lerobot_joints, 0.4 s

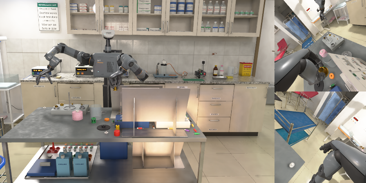R joints 63 117 -69 116 -109 75 -90, 439 -478 224, -1 0 -100, 40 -92 -1, 96, tips 17 -13 122, 29 106 123, 6 107 125, -18 107 121. L joints 49 47 -12 87 88 -100 -44, 612 239 268, 0 1 -100, -19 98 1, 15, tips 17 -31 123, 25 -64 124, 6 -60 124, -14 -43 56. Torso joints 700. Base. Camera 2275 732 656, -95 -18 -24, -19 98 2
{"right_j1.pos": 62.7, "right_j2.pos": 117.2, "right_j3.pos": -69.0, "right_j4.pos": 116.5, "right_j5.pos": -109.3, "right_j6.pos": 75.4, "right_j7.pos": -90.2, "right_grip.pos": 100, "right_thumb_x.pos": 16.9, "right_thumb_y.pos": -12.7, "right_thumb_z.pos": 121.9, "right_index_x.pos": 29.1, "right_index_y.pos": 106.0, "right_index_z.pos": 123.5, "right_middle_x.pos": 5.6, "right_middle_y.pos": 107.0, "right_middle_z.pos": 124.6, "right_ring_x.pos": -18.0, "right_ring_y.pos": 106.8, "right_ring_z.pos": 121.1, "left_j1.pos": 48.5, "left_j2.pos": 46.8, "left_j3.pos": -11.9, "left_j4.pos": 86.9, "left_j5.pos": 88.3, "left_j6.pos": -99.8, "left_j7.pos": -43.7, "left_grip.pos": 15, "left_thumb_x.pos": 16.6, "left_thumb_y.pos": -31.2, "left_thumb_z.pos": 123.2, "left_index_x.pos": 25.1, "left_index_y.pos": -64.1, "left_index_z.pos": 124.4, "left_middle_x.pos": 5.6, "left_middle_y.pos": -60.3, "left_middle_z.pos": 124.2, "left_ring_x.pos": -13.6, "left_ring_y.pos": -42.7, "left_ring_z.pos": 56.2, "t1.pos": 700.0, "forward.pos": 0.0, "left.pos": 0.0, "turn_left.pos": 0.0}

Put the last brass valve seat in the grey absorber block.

{"right_j1.pos": 62.4, "right_j2.pos": 117.3, "right_j3.pos": -69.2, "right_j4.pos": 116.0, "right_j5.pos": -109.3, "right_j6.pos": 75.1, "right_j7.pos": -90.2, "right_grip.pos": 100, "right_thumb_x.pos": 16.8, "right_thumb_y.pos": -12.7, "right_thumb_z.pos": 121.9, "right_index_x.pos": 29.1, "right_index_y.pos": 105.9, "right_index_z.pos": 123.5, "right_middle_x.pos": 5.6, "right_middle_y.pos": 107.0, "right_middle_z.pos": 124.6, "right_ring_x.pos": -18.0, "right_ring_y.pos": 106.8, "right_ring_z.pos": 121.1, "left_j1.pos": 52.2, "left_j2.pos": 38.5, "left_j3.pos": -18.7, "left_j4.pos": 87.8, "left_j5.pos": 86.1, "left_j6.pos": -97.5, "left_j7.pos": -42.5, "left_grip.pos": 0, "left_thumb_x.pos": 17.7, "left_thumb_y.pos": -43.0, "left_thumb_z.pos": 120.3, "left_index_x.pos": 24.1, "left_index_y.pos": -57.4, "left_index_z.pos": 122.6, "left_middle_x.pos": 5.6, "left_middle_y.pos": -55.3, "left_middle_z.pos": 122.2, "left_ring_x.pos": -13.4, "left_ring_y.pos": -42.3, "left_ring_z.pos": 56.2, "t1.pos": 700.0, "forward.pos": 0.0, "left.pos": 0.0, "turn_left.pos": 0.0}
